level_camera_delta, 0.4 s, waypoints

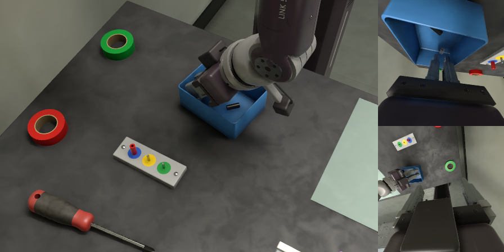R -148 352 539, 0 100 0, -79 0 61, 94. L -14 588 467, -48 79 39, -64 0 -77, 14. Camera 632, -4 84 55, 100 5 0

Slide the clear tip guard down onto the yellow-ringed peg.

R500500500 L499520502500503500500
